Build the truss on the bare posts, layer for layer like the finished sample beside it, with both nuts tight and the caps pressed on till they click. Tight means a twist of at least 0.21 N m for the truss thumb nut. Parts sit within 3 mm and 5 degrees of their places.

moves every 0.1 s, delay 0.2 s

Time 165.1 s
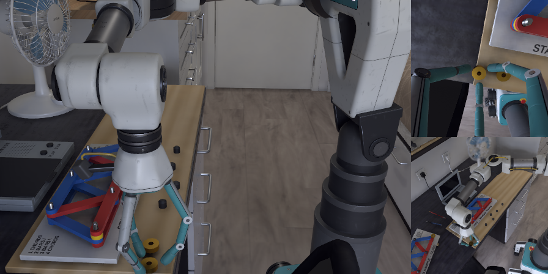C527 R478621379500600500538500592035t500476699i521512700m479512699e474531466

hold
hold
hold
Rt500502500i497499500m502499500
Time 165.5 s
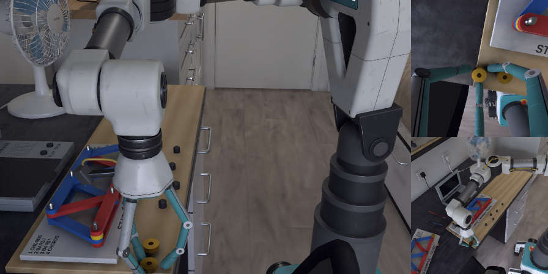C527 R478623379500600500538500592035t500476699i521512700m479512699e474532466

Rt500505500i495498500m504498500
Rm504498500
Rt500505500i496497500m504498500
Rt500505500i496497500m504498500
Rt500499500i500499500m504497500
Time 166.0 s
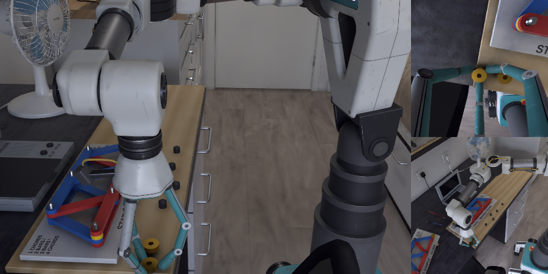C527 R478623379500600500538500592026t500481699i517510700m483510699e474532466

Rt500503499i495497498m504497498
Rt500508497i490494496m509495496
Rt500511496i487493495m511494495
Rt500508497i490494496m508495497
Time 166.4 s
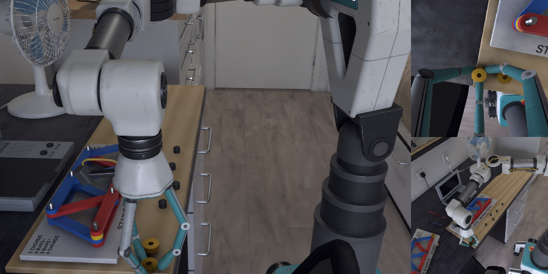C527 R478623379500600500538500592024t500481700i516509700m485509699e474532466

R501498500t500507498
R501491500m508494497
R500483500500499500500i491494497
R499471500500497500500
